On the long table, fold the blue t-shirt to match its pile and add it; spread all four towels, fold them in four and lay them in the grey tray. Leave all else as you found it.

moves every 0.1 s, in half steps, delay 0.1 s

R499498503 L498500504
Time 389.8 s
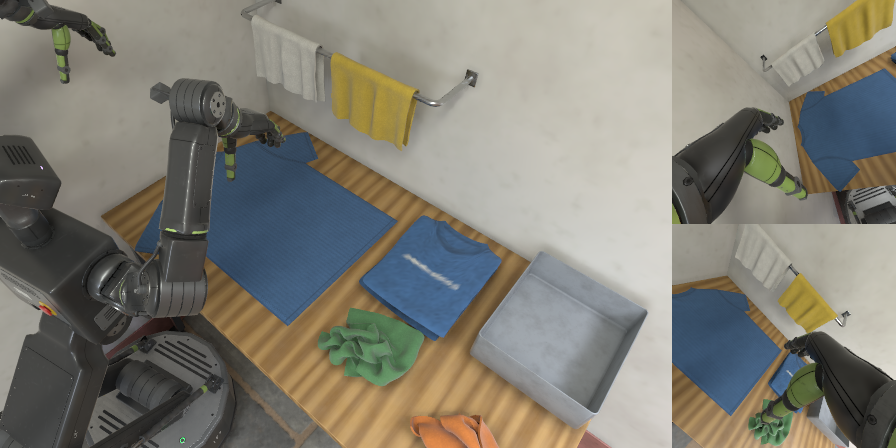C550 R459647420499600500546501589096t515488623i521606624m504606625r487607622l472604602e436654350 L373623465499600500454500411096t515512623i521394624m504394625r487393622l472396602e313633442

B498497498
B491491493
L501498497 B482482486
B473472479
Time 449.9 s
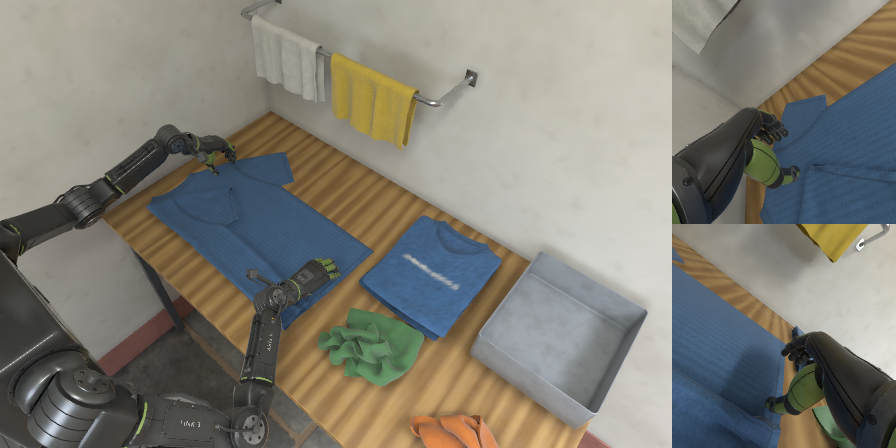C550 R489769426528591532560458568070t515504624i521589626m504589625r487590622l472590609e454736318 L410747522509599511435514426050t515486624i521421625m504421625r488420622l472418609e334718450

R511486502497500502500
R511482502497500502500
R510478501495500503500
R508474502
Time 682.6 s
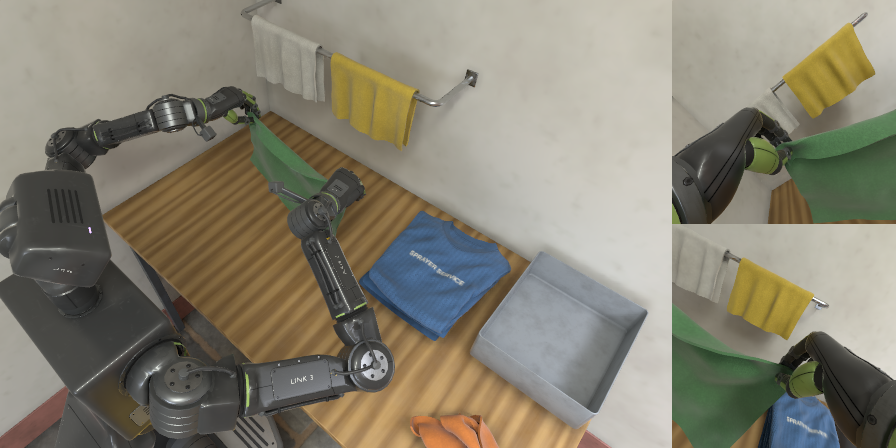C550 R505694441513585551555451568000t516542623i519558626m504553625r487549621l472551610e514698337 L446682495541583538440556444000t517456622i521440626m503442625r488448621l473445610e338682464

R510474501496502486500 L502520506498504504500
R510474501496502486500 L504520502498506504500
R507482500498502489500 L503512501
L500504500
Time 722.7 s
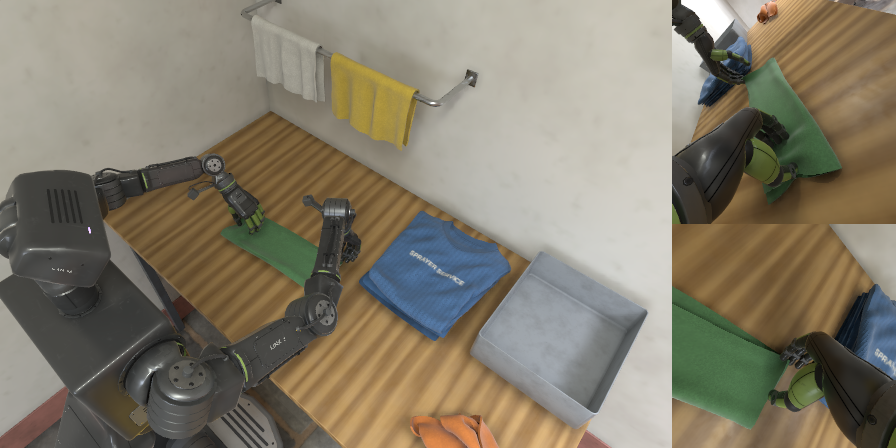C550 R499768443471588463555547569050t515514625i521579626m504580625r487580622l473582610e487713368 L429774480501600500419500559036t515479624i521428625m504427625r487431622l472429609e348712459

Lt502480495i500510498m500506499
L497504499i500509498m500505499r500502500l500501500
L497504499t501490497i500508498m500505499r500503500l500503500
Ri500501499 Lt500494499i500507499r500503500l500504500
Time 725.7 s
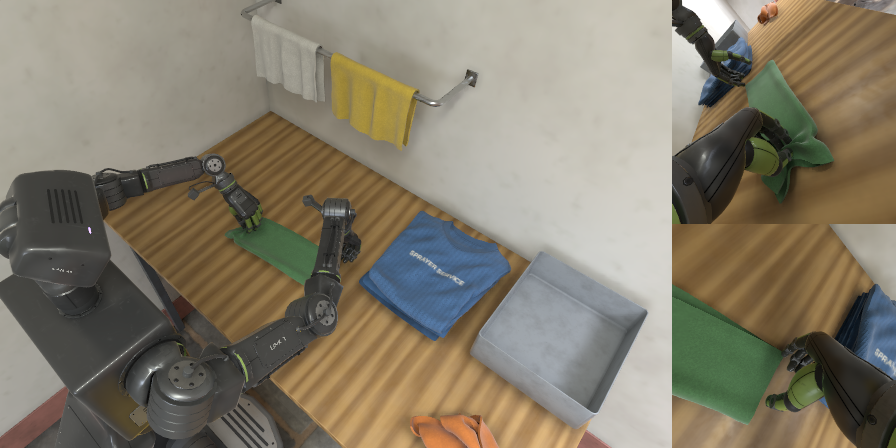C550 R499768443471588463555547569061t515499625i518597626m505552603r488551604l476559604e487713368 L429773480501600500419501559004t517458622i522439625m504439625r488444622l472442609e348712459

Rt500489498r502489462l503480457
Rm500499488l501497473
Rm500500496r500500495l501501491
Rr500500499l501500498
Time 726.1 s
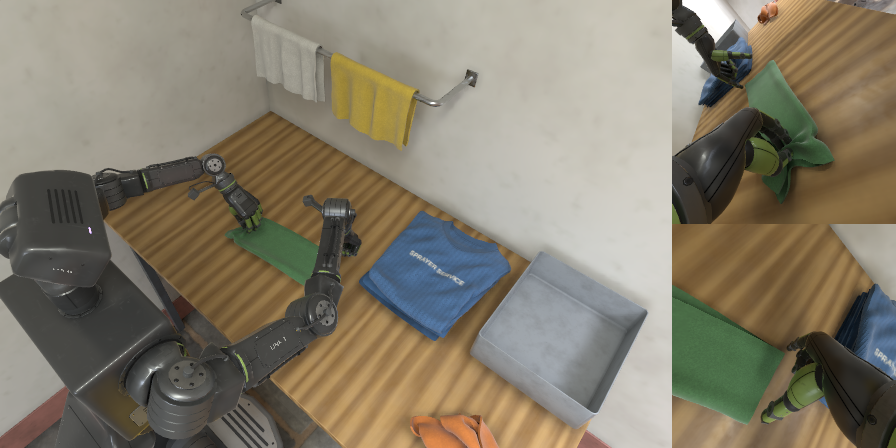C550 R499767443471588463555547569072t515488623i515605624m506544575r490540567l479539563e487713368 L429773480501600500419501559004t517458622i523439625m504439625r488445622l472443609e348712459

Rl500500498 Li497521492
Rl500500498
R501496497l500500498
R502480492503498498500 Lt504471485m500511496
R506460484507496496500 Lr500501500
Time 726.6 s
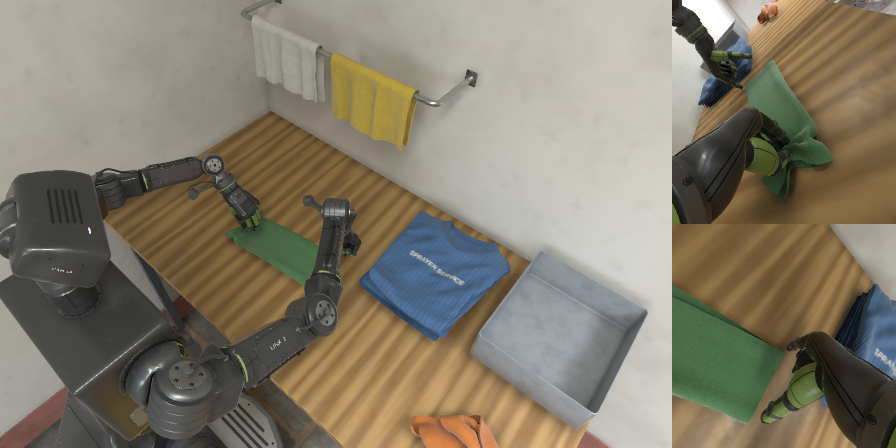C550 R499766443472589464555546570072t515488623i515605624m506544574r490540567l479539560e488714367 L429773480501600500419501559004t515458622i519439625m504439625r488445622l472443609e348712459

R510450475508496495500 Li501521492
R511446469510494493500e538500459 Li501522491m501512495l500501500
R512446463512492492500 Lt505471484
R514448460512492492500
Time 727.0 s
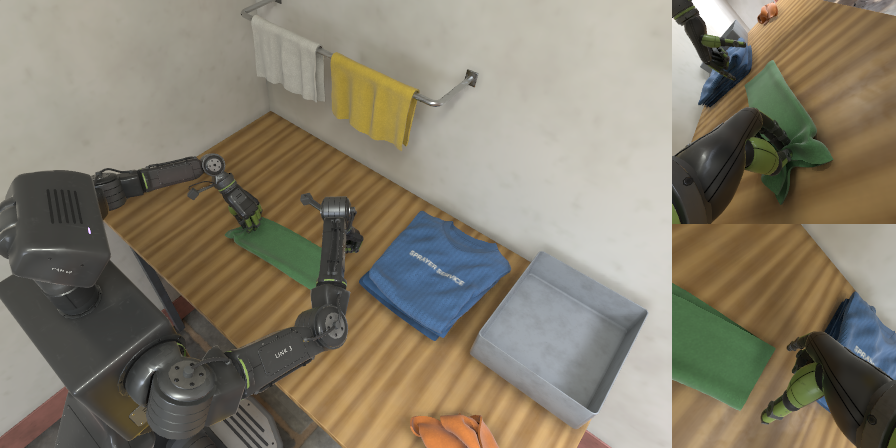C550 R501755437479593470554537576072t515488623i515605624m506544574r490540567l479539560e496715358 L429773480501600500419501559003t515458622i519439625m504439625r488446622l472444609e348712459

R519458452513492494500
R523468447514490493500
R526476438516488492500
R527482432516486492500
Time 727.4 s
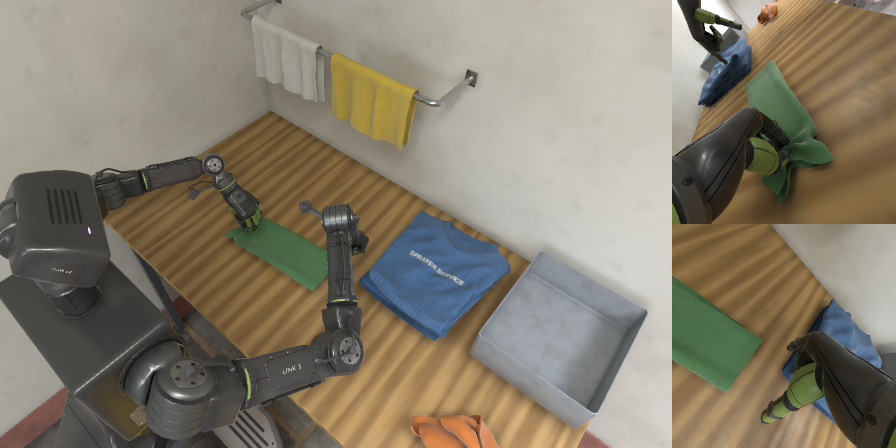C550 R506748426486597479550525583072t515488623i515605624m506544574r490540567l479539560e503717343 L429773480501600500419501559003t515458622i519439625m504439625r488446622l472444609e348712459

R529486428516484492500
R531488427514486493500
R531490427514488493500
R531492430513488494500
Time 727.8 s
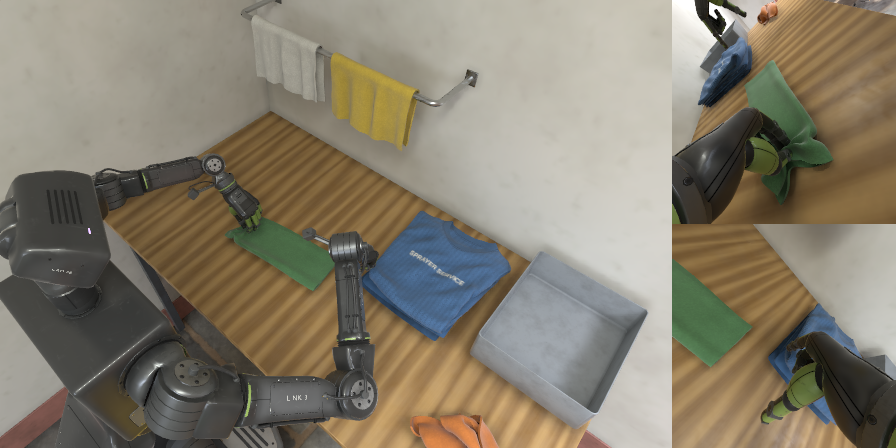C550 R513746413493599489542513590072t515488623i515605624m506544574r490540567l479539560e508719322 L429773479501600500419501559003t515458622i519439625m504439625r488446622l472444609e349712459

R527494435511488495500
R525496440510490493500
R524498446508492495500
R522498450508494497500e500480431
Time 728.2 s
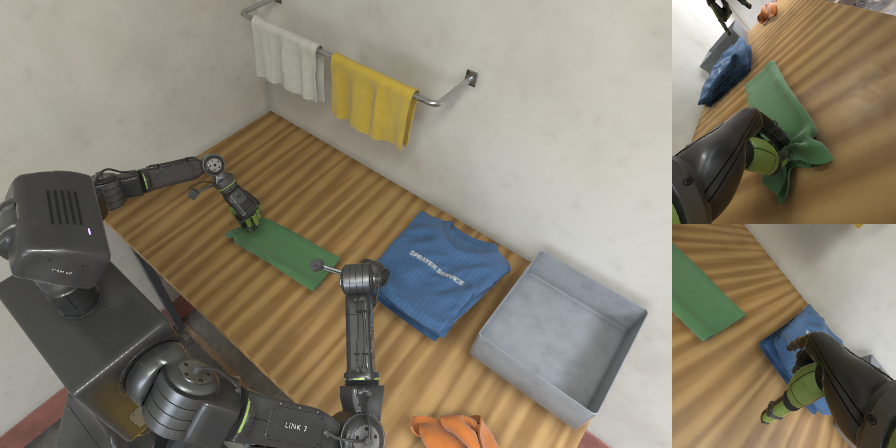C550 R520745398499600498535502594072t515488623i515605624m506544574r490540567l479539560e509718304 L429773479501600500419501559003t515458622i519439625m504439625r488446622l472444609e349712459

R512498468506496498500
hold
hold
hold
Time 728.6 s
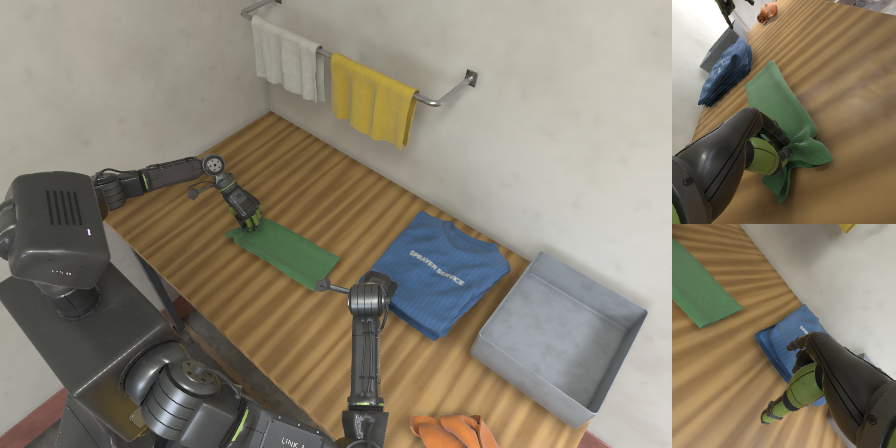C550 R521745394500600501533499594072t515488623i515605624m506544574r490540567l479539560e509715298 L429773479501600500419500559003t515458622i519439625m504440625r488446622l472444609e349712459

hold
hold
hold
R497498502
hold
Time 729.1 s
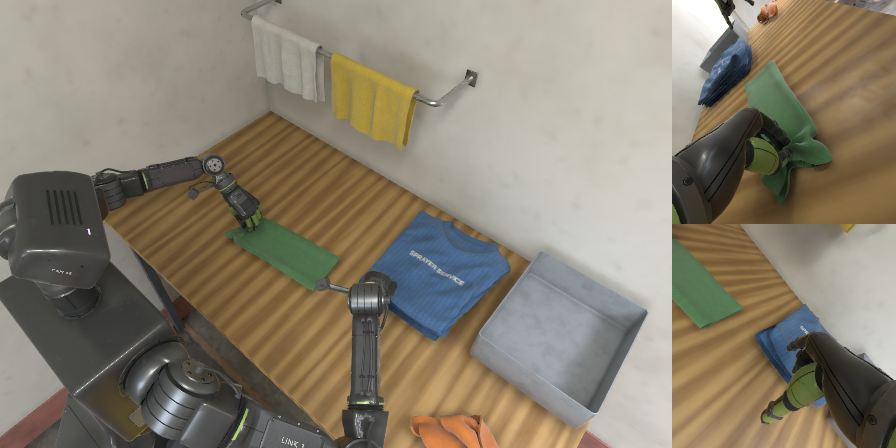C550 R521745394500600501533500594072t515488623i515605624m506544574r490540567l479539560e509716298 L429773479501600500419501559003t515458622i519439625m504440625r488446622l472444609e349712459

hold
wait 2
Ri501500500m500500506r500500502
Ri503500500m499508527r500497514l501497507
Ri505501500m498535546r498516543l500504530
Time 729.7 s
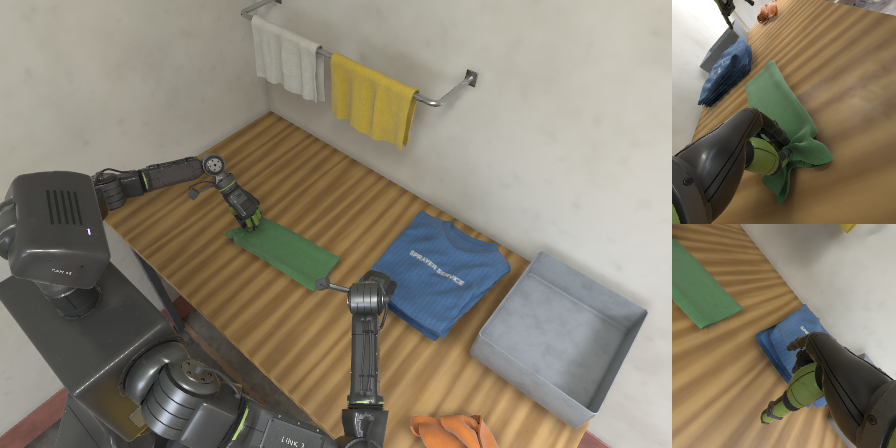C550 R521745395500600501533500594072t515488623i517605624m505545592r490538575l479537564e509716298 L429773479501600500419501559003t515458622i519439625m504440625r488446622l472444609e349712459

Ri505501500m498559542r496549553l496531547
Rm499554523r497566538l492562536
Rm500528504r500546514l491559513
Rm500511500r501521499l497535496
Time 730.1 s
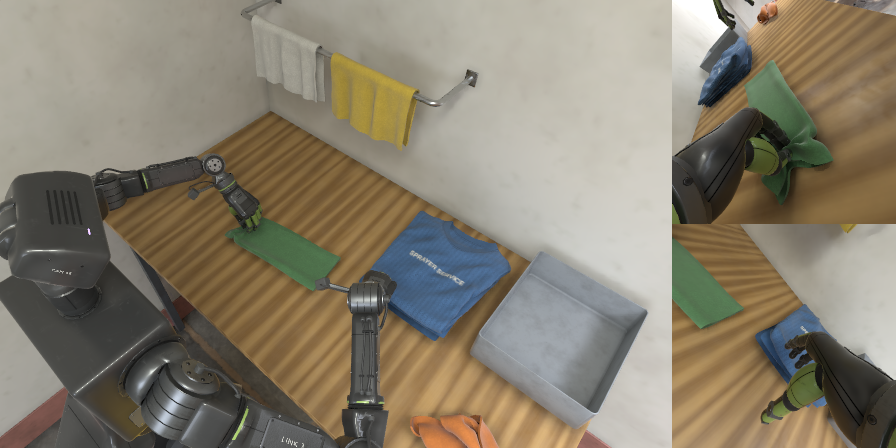C550 R521745395500600501533500594096t515488623i521606624m504602625r487597623l472591609e509716298 L429773479501600500419501559003t515458622i519439625m504440625r488446622l472444609e349712459

Rr500510498l500512495
Rm500504500l501507496 L497504499
L501492497502500503500
Rr500501500 L506482494503500505500
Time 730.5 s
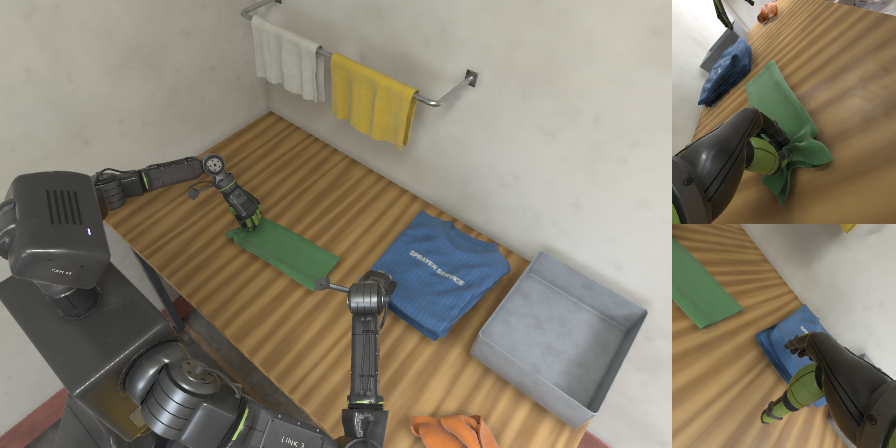C550 R521745395500600500533500594096t515488623i521606624m504606625r487607622l473602604e509716298 L430772479499600501419499559003t515458622i519439625m504440625r488446622l472444609e349712459

L512474492r500501500
L512468490502500503500
L514464488503500505500
L516466487503500505500
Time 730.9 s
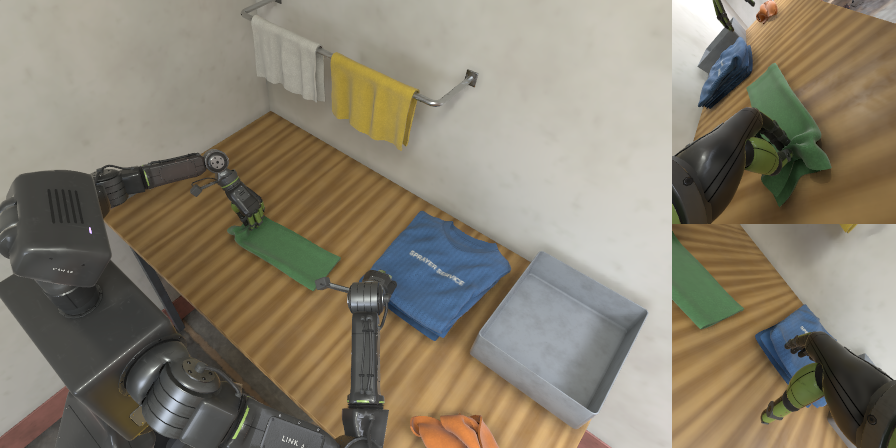C550 R521745395500600501533500594096t515488623i521606624m504606625r487607622l473602603e509716298 L432767478497600503419496559003t515458622i519439625m504440625r488447622l472444609e350709460

L521468484503500505500
L522470483503500505500
L527470480505500508500
L532470476507500510500
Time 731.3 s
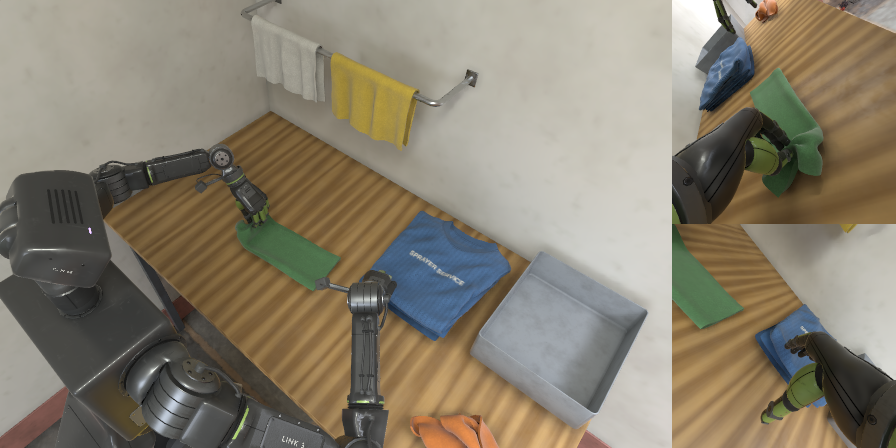C550 R521745395500600500533500594096t515488623i521606624m504606625r487607622l473602603e509716298 L438760474491599506420489558003t515458622i519439625m504440625r488447622l472444609e354707461

L537468473508500512500
L540470469508500512500t504470483
L542472465509500511500
L545476466509500511500
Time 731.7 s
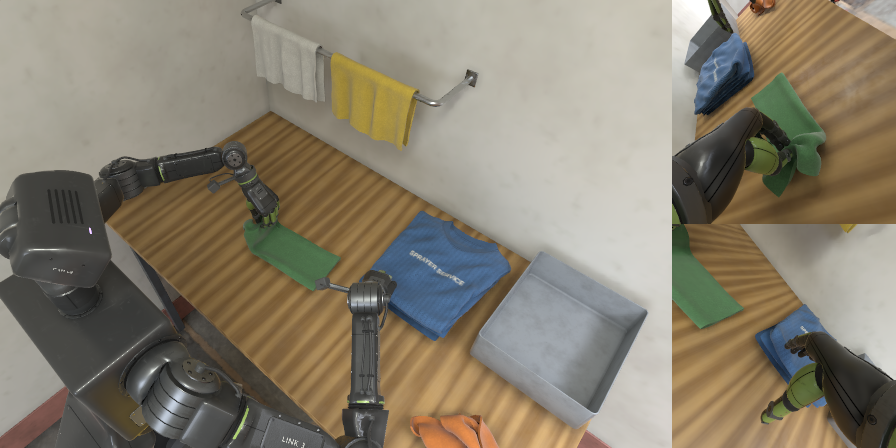C550 R521745395500600500533500594096t515488623i521606624m504606625r487607622l473602603e509716298 L446754469484598512421480558003t515458622i519440625m504440625r488447622l472444609e364704462

L546482465509500513500e563480497
L546490465509500513500l500501500
L545500466509500511500i501522491
L545510466508500509500
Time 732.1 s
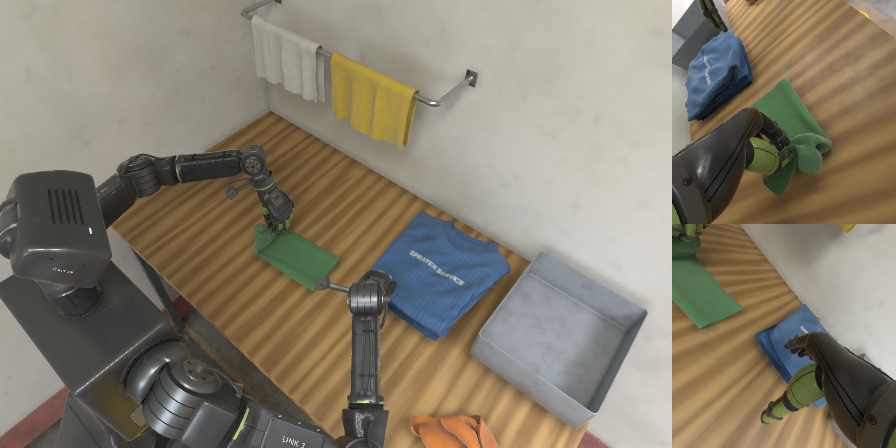C550 R521745395500600501533500594096t515488623i521606624m504606625r487607622l473602603e509716298 L457753461474595519423468556003t516458623i520440625m504441625r488447622l472445609e377701461

L541516468508500509500
L540520469508500509500t504469483
L538524470507500510500
L536524474507500510500
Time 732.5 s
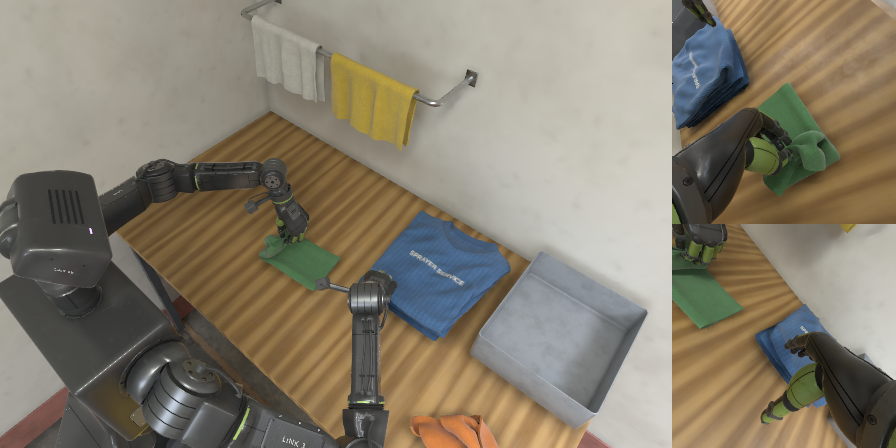C550 R521745395500600501533500594096t515488623i521606624m504606625r487607622l473602603e509716298 L465757455468592523426460554003t517459623i521440625m504441625r488447622l472445609e390702456

L531522478507500507500
L529522479506500506500m500511495
L524522482506500506500
L520520482503502505500
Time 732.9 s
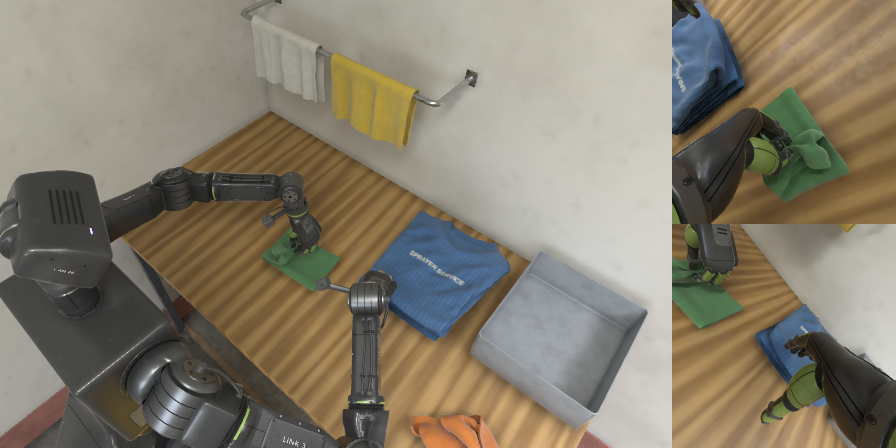C550 R521745395500600501533500594096t515488623i521606624m504606625r487607622l473602603e509716298 L472762451462589527428454552003t516459623i521440625m503441625r488447622l472445609e400703450

L519520485502500503500
L517520486504500502500
L516520487505500504500
L512516490
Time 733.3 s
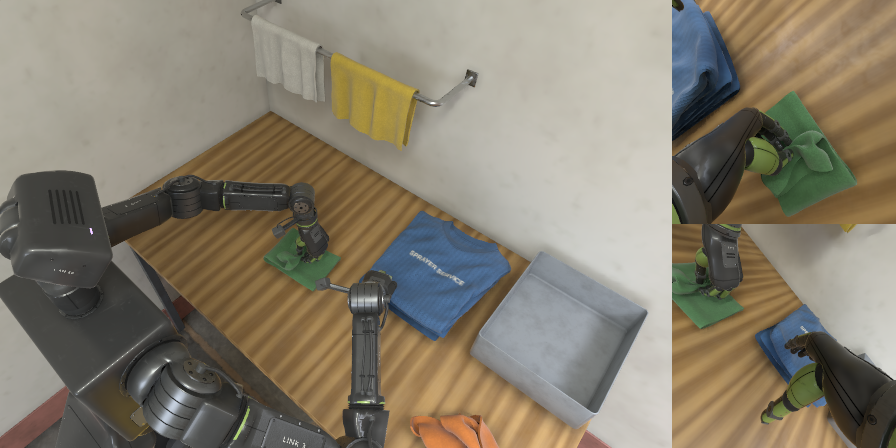C550 R521745395500600501533500594096t515488623i521606624m504606625r487607622l473602603e509716298 L477768447459586529430450551003t516459623i522441625m503441625r488447622l472445609e406704445

L506508494
hold
hold
hold
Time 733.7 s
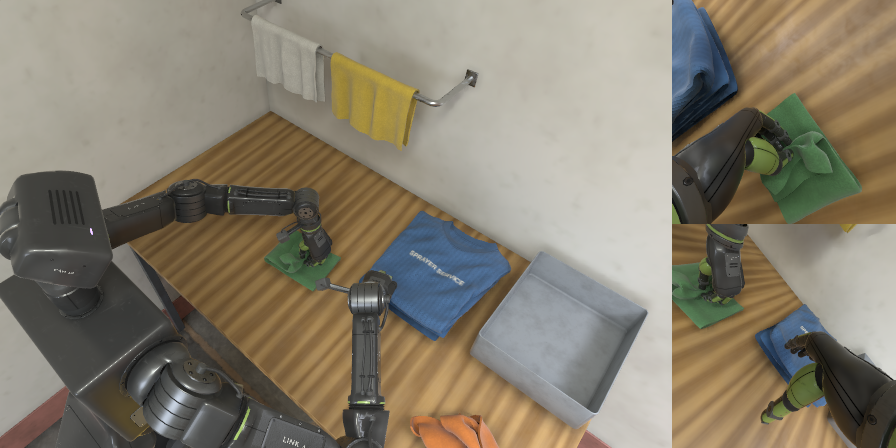C550 R521745395500600501533500594096t515488623i521606624m504606625r487607622l473602603e509716298 L477768447459586529430450551003t516459623i522440625m503441625r488447622l472445609e407704443

hold
hold
L496500501
hold
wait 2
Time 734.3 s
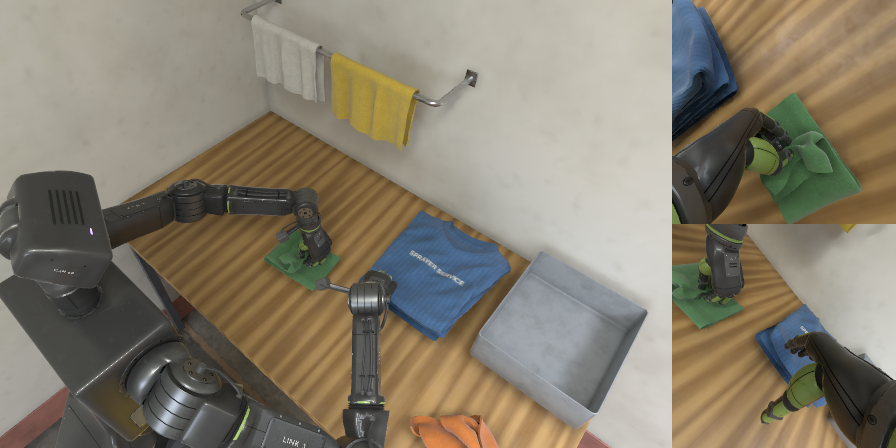C550 R521745395500600501533500594096t515488623i521606624m504606625r487607622l473602603e509716298 L477769447459587529430450551003t516459623i520440625m503441625r488447622l472445609e407704443

Lt503472486i498519492m501509496
Lt502478490i499516494m501508497
L498496501t502480491i499515495m501507497
Lt501487495i500511497m501505498r500499500l500498500
L499496498t499500500i500503499m501501500r499494500l500494500
L501496497t499506501i500499500m501499500r500493500l500493500
L501494497t499510501i500496500m500496500r500491500l500492500
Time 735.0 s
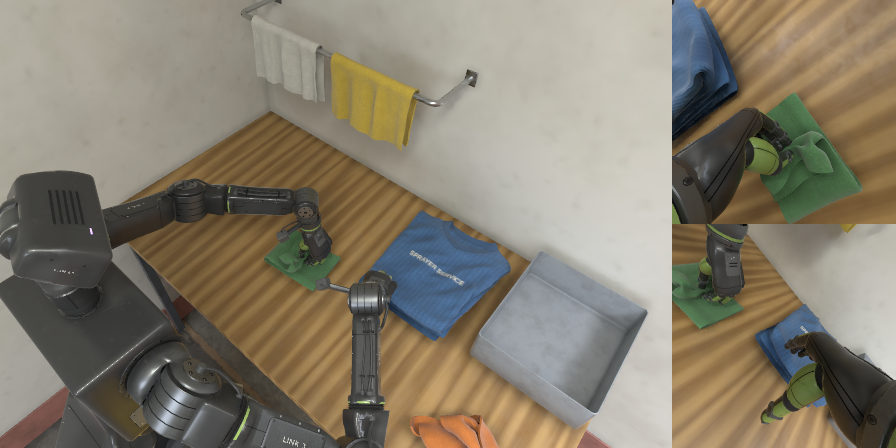C550 R521745395500600501533500594096t515488623i521606624m504606625r487607622l473602603e509716298 L477768447459586529430450551006t516462624i521440626m504441626r488444621l472442609e408704443

L501492497t499509501i500496500m500495500l501494500
L502492496t499510500i500494499m500493500r500493500l501493500
L502492496t500505500i500496500m500496500
L503492493t500505500i500494500m500494500r500494500l500494500
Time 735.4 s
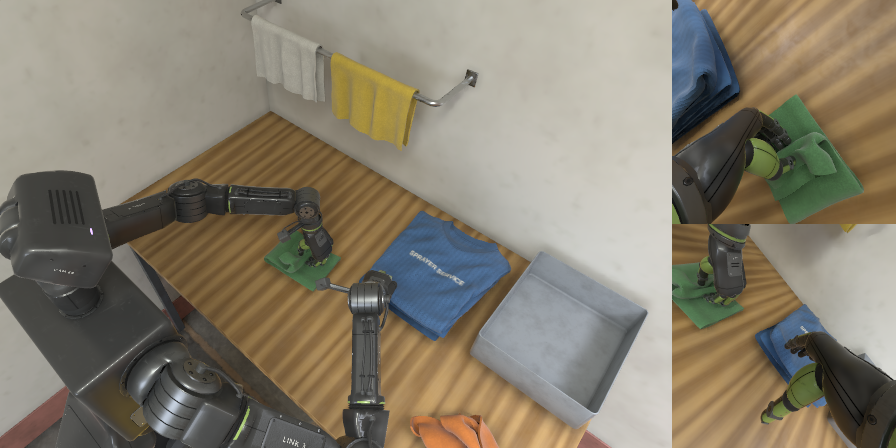C550 R521745395500600501533500594096t515488623i521606624m504606625r487607622l473602603e509716298 L479767446459586529430450551024t515474624i521434625m504434625r488434621l473432609e409703443

L505490492m500496500
L506490491499502498500t500505500i500494500m500494500r500493500l500493500
L508488490498502497500r500495500
L510488489497500495500t500507500i500494500m500494500r500493500l500493500
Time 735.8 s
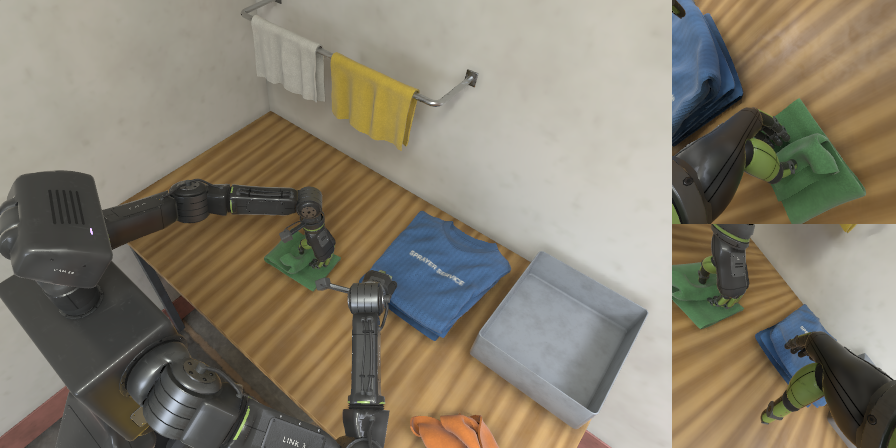C550 R521745395500600501533500594096t515488623i521606624m504606625r487607622l473602603e509716298 L481765445461587529430451552035t515478624i521428626m504428625r488427622l473425609e410703442

L510486489496500493500
L510484489496500493500t500506500i500494500m500494500r500495500l500495500
L509482492496500493500
L508480490496500493500t500503500i500496500m500496500r500497500l500497500e502488503
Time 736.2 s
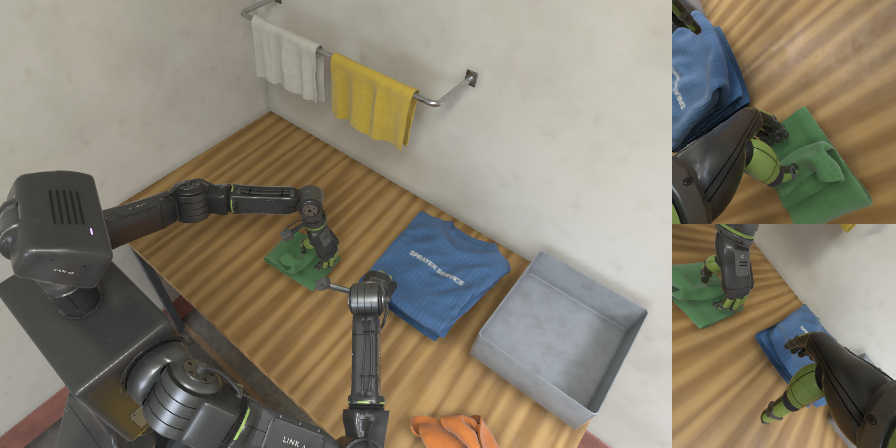C550 R521745395500600501533500594096t515488623i521606624m504606625r487607622l473602603e509716298 L484763442465590526428456553047t515484625i521422626m504422625r488421622l473419609e410702442

L505478492495500492500i500498500m500498500
L504476495495500492500t500502500i500498500m500498500r500498500l500498500
L502474496493500493500
L502474496494500494500t500502500r500498500l500498500
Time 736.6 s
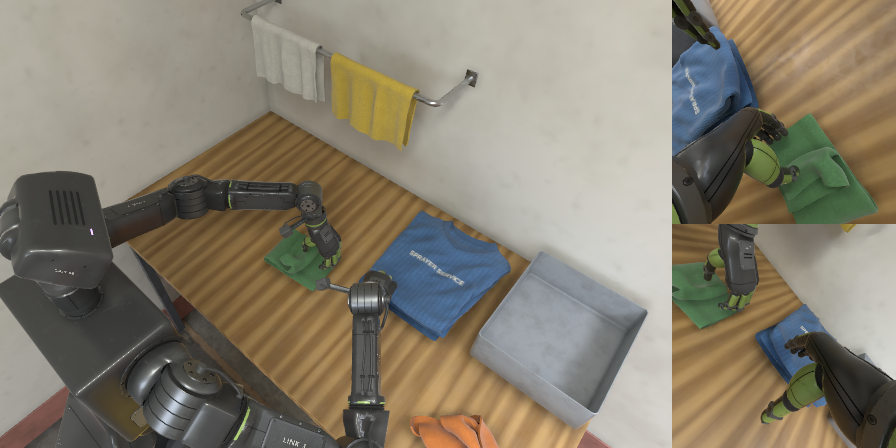C550 R521745395500600501533500594096t515488623i521606624m504606625r487607622l473602603e509716298 L485759441469592523426462555051t515486625i521420626m504419625r488419622l473417609e409700444

L502476496496500493500i500499500m500499500
L501476494496500493500t500502500i500499500m500499500r500498500
L499476496497498495500i500499500m500499500
L499478498498500497500i500499500
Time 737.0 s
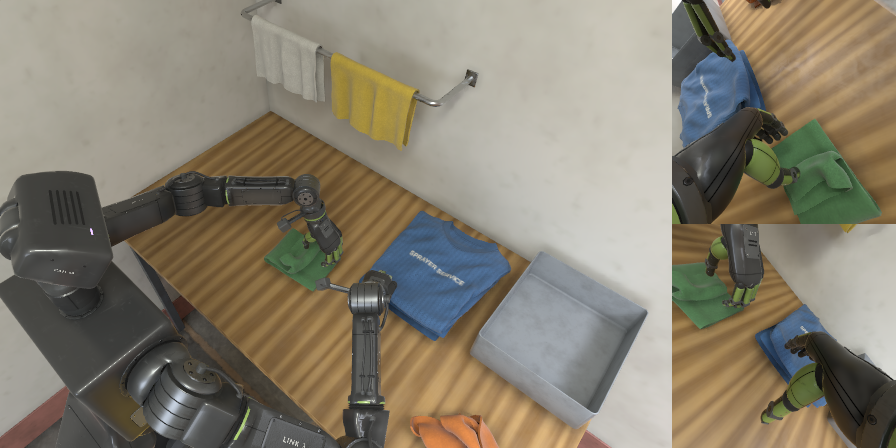C550 R521745395500600501533500594096t515488623i521606624m504606625r487607622l473602603e509716298 L486753440474595519424467556055t515488625i521418626m504418625r488417622l473416609e407699445

L497486499498500497500
L497494499499500498500
hold
hold
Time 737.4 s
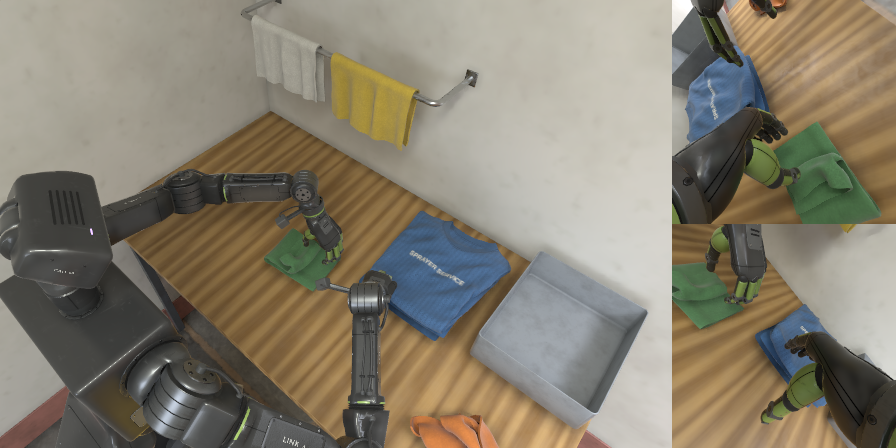C550 R521745395500600501533500594096t515488623i521606624m504606625r487607622l473602603e509716298 L487752440475595519424469556055t515488625i521418626m504418625r488417621l473416609e407699446

L491498504498500497500t501498500i500501500m500501500r500502500l500501500
L482498509496500493500t501493500i500503500m500502500r500503500l500503500
L479498511495500492500t501496500i500502500m500501500r500503500
L477498513495500492500t501488498i500507499m500504499r500504500l500504500
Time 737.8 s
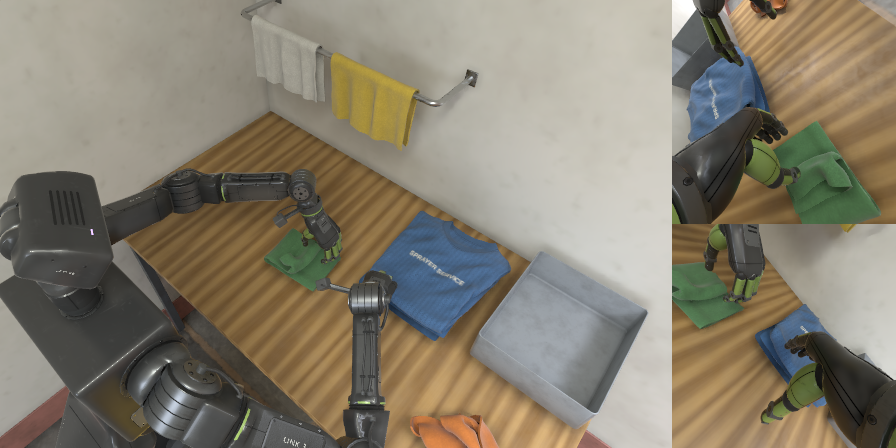C550 R521745395500600501533500594096t515488623i521606624m504606625r487607622l473602603e509716298 L484752441479596516422473557049t515484625i521420626m504419625r488420622l473418609e403701449

L476498511493500493500t500497500i500502500m500502500
L474498512492500491500t500489498i500507499m500504499r500505500l500505500
L472500516492500488500t499502501i500503501m500504501
L469500518491500487500t500496500i500504500m500502500r500505500l500505500
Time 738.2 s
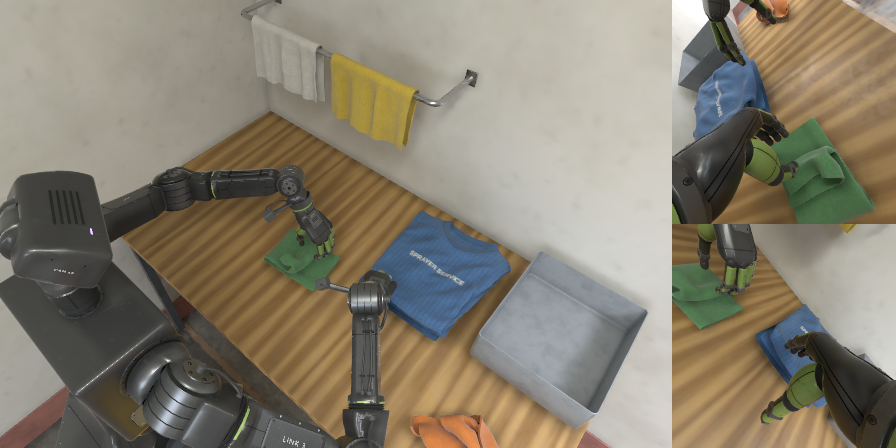C550 R521745395500600501533500594096t515488623i521606624m504606625r487607622l473602603e509716298 L480752444486598511421482558036t516476623i521426625m504423625r488424622l473423609e394704453

L466500517490500488500t501485497i500508499m500505499r500504500l500504500
L464500519490500488500t500497500i500506500m500505500r500505500l500505500
L463500520488500486500r500505500l500504500
L462500522490500485500t499503502i500503501m500504501r500505500l500505500
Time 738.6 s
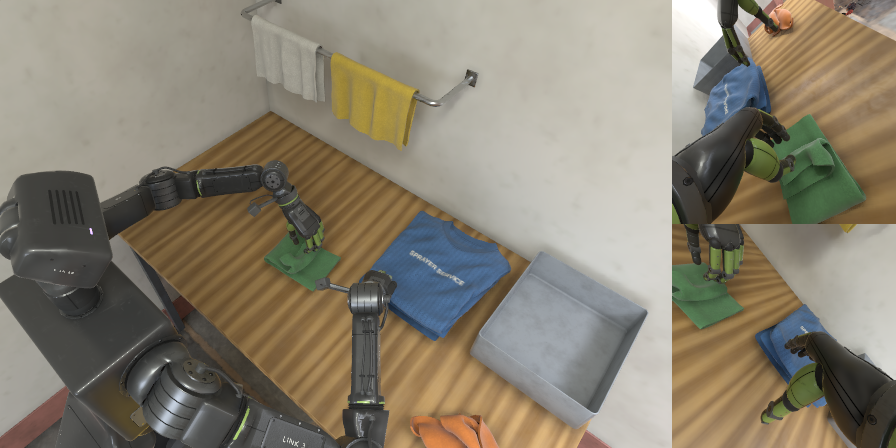C550 R521745395500600501533500594096t515488623i521606624m504606625r487607622l473602603e509716298 L474752448494600504420493559024t516469623i521432625m504428625r488429622l473428609e383708456

L459504522490500485500i500503500m500505500r500505500l500505500e446514512
L459508522487500484500i500506500m500505500r500505500l500505500
L459514525487500484500t500496500m500505500r500505500l500504500
L456524524486500483500t500496500i500505500m500505500r500505500l500505500
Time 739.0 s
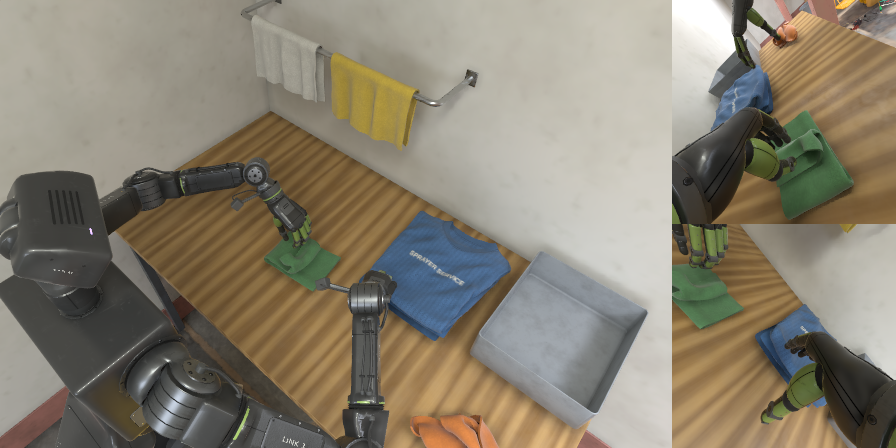C550 R521745395500600501533500594096t515488623i521606624m504606625r487607622l473602603e509716298 L465755453507600495420509559019t515470624i521438626m504434625r488436622l472434609e371712458

L459530522486500483500t500496500m500505500r500504500
L464532519488500486500t500496500i500504500m500505500r500504500l500504500
L475532514491498487500i500501500m500503500l500503500
L484532508491500487500t500492498i500505499m500502499r500503500
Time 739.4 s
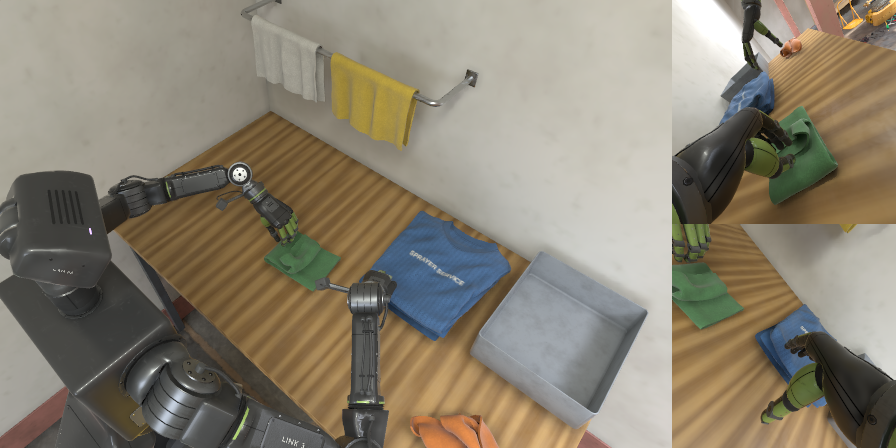C550 R521745395500600501533500594096t515488623i521606624m504606625r487607622l473602603e509716298 L458762457519597486421523557010t515466624i521442626m504440625r488441622l472439609e362719456

L491530504t500498500i500502500m500503500
L497526499498500497500t500494498i500504499m500502499r500501500l500501500
L499514498t500502501i500499500m500502500
L499504498i500499500m500501500
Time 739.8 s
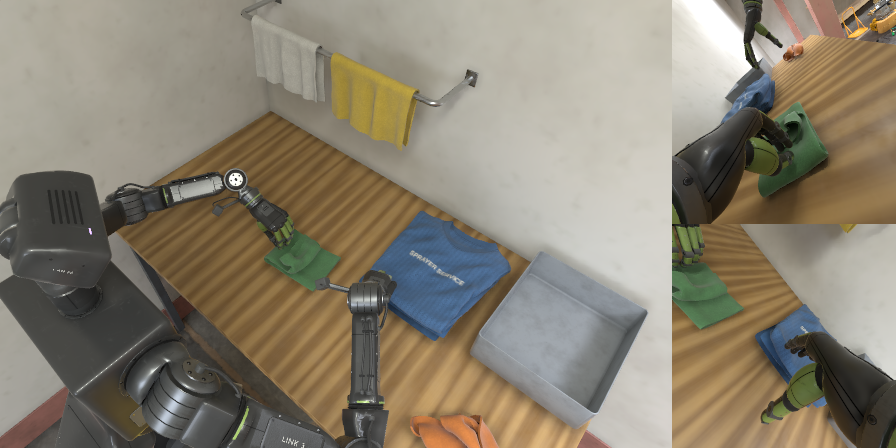C550 R521745395500600501533500594096t515488623i521606624m504606625r487607622l473602603e509716298 L458767457522596484423528557002t515461623i521445625m504442625r488443622l472440609e361722454

hold
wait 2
L497500499
L497502499
L499504498
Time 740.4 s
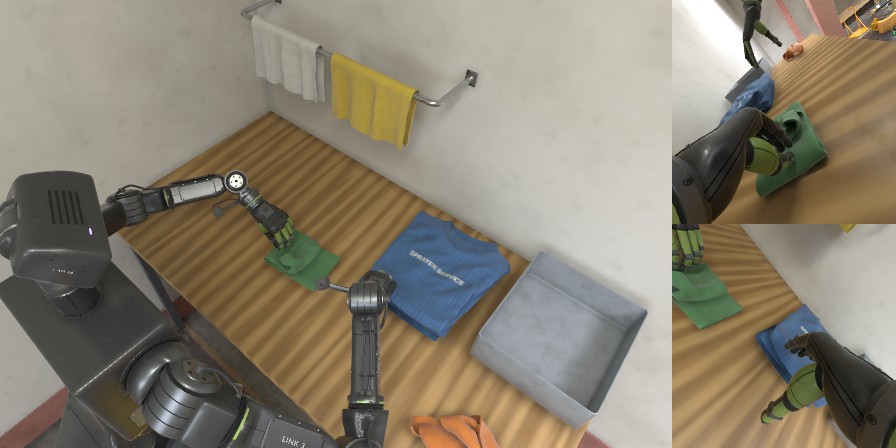C550 R521745395500600501533500594096t515488623i521606624m504606625r487607622l473602603e509716298 L458768457522596484423528557005t515463624i521443625m504443625r488443622l472441609e361722454

L499504498
L499504498
L499504498
L497506499
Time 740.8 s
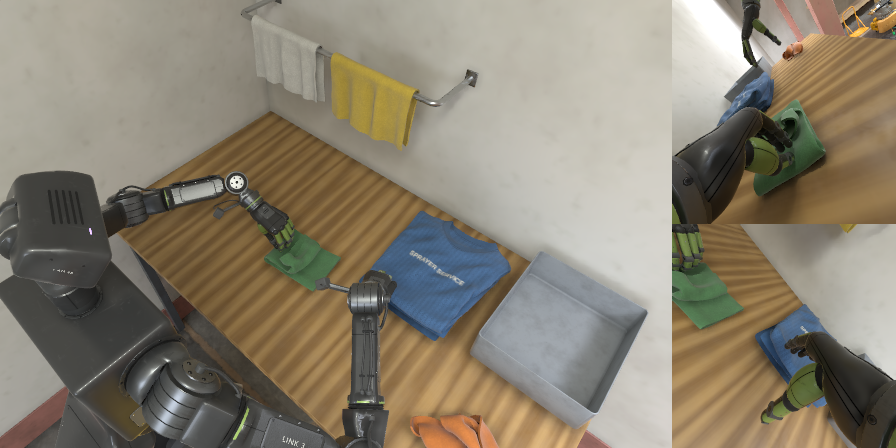C550 R521745395500600501533500594096t515488623i521606624m504606625r487607622l473602603e509716298 L458769457522596484423528557005t515463624i521443625m504443625r488443622l472441609e361723453

L497506499
L499506498
L499506498
L497506499501500502500
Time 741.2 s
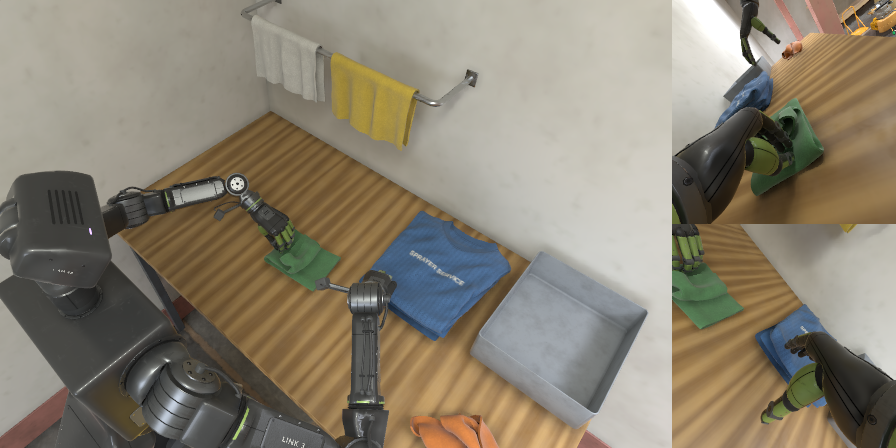C550 R521745395500600501533500594096t515488623i521606624m504606625r487607622l473602603e509716298 L458771457522596484423528557005t515463624i521443625m504443625r488443622l472441609e362724453

L497506499
L497506499
hold
L499496498t499501500
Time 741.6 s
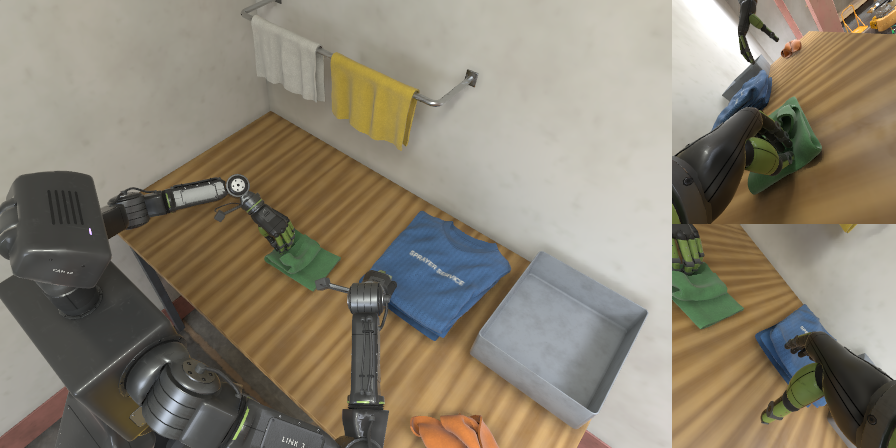C550 R521745395500600501533500594096t515488623i521606624m504606625r487607622l473602603e509716298 L458772457522596484422527557004t515462624i521443625m504443625r488443622l472441609e362724453

hold
L497500499
hold
hold
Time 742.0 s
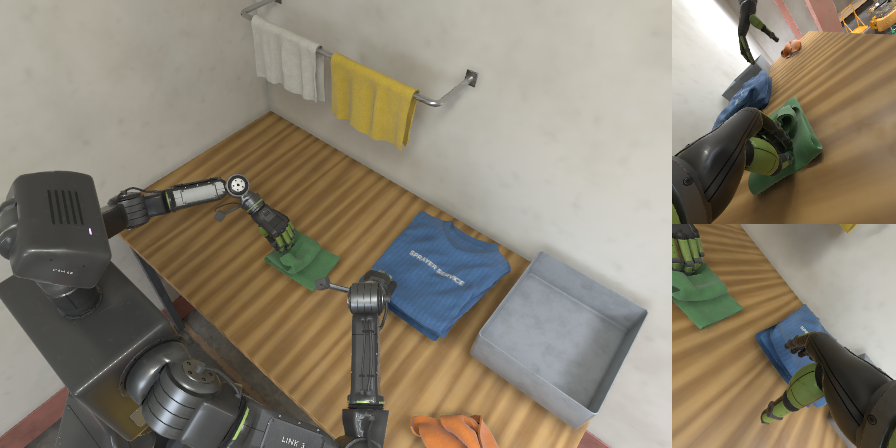C550 R521745395500600501533500594096t515488623i521606624m504606625r487607622l473602603e509716298 L458771457522596484422527557004t515462624i521443625m504443625r488443622l472441609e362724453

Lt500502501
Lt500505501i500498500m500497500r500497500l500497500
L501498497
L504498495501500502500t499508500i500495500m500495500r500495500l500495500
L504498495504500507500t499509500m500495500
L504498495505500508500t500510500i500495500m500495500r500495500l500496500
